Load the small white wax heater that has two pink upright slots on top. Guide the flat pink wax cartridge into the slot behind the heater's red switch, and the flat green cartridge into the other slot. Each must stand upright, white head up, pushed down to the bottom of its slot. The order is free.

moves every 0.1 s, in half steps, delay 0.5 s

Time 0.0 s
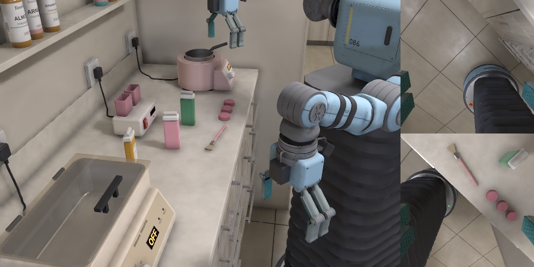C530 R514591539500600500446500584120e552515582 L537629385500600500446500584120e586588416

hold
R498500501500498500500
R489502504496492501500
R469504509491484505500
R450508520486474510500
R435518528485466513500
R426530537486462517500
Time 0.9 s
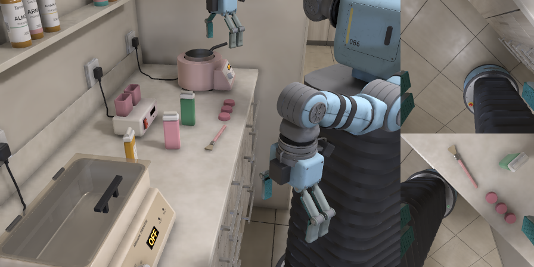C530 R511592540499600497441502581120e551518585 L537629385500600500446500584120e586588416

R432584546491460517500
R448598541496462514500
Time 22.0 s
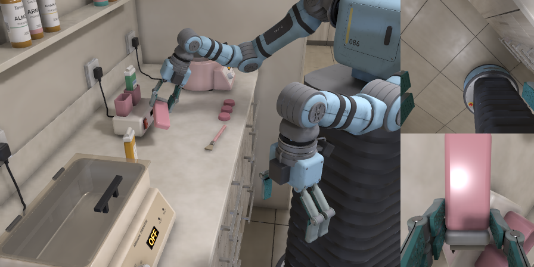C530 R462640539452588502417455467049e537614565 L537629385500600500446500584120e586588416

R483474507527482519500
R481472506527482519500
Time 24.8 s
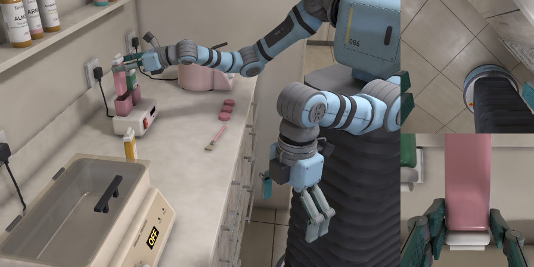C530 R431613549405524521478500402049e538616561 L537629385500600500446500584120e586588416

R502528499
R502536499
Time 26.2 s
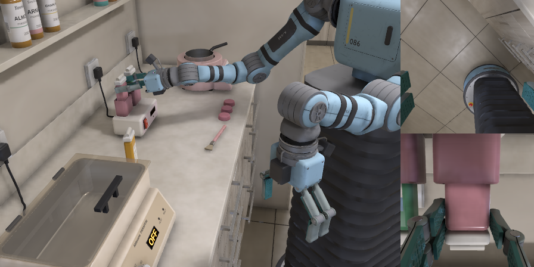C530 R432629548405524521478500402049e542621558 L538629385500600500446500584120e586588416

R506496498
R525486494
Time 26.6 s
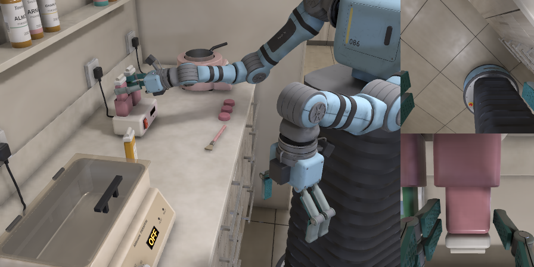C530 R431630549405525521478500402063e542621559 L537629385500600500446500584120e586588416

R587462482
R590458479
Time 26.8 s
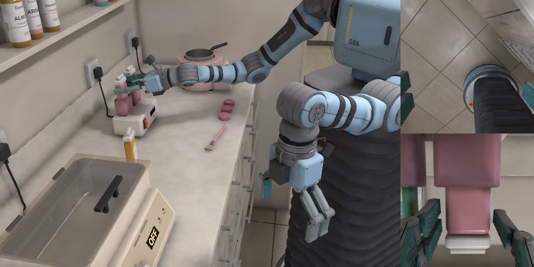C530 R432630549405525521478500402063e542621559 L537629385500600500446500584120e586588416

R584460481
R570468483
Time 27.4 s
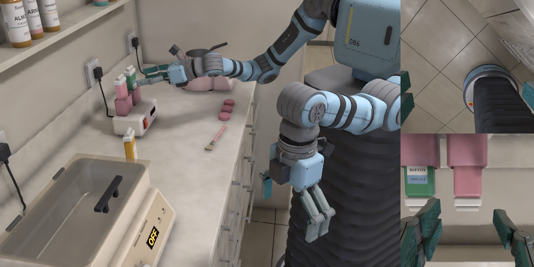C530 R456619543405525521479500402063e553626568 L537629385500600500446500584120e586588416

hold
hold
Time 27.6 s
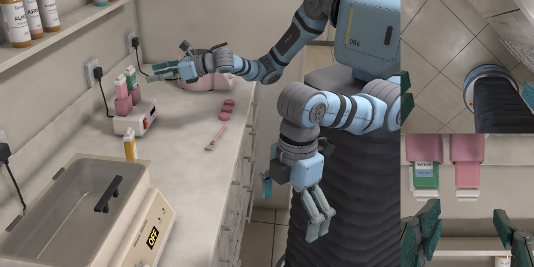C530 R462616542405525521479500402063e556627569 L537629385500600500446500584120e586588416

hold
hold
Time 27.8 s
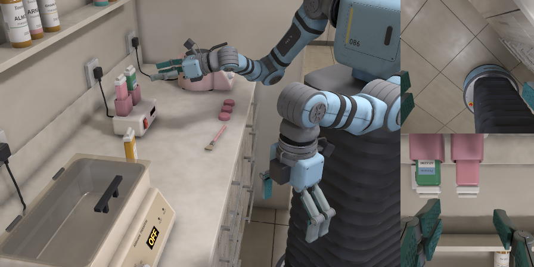C530 R463616542405525521478500402063e556627568 L537629385500600500446500584120e586588416

hold
hold
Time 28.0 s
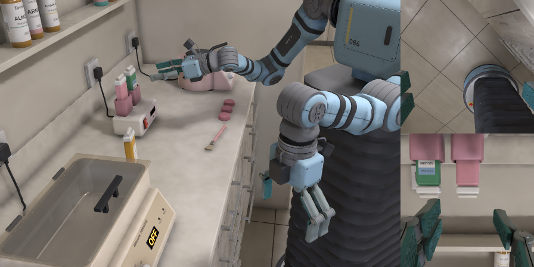C530 R463616542405525521478500402063e556627568 L537629385500600500446500584120e586588416

hold
hold
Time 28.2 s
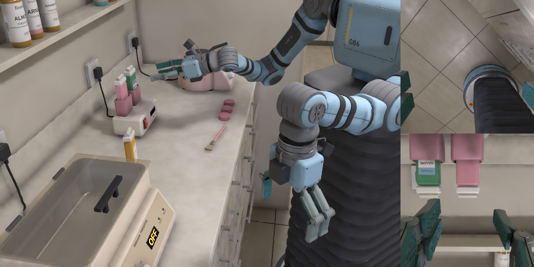C530 R463616542405525521478500402063e556627568 L537629385500600500446500584120e586588416

hold
hold
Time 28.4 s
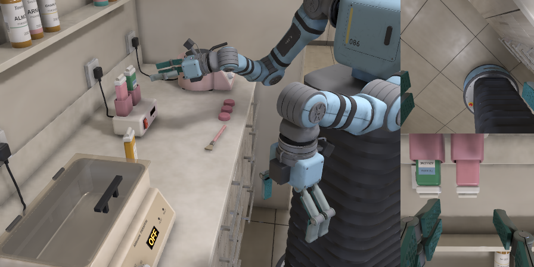C530 R463616542405525521478500402063e556627568 L537629385500600500446500584120e586588416

hold
hold
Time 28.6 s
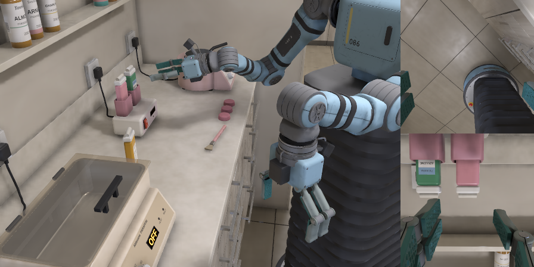C530 R463616542405525521478500402063e556627568 L537629385500600500446500584120e586588416

done
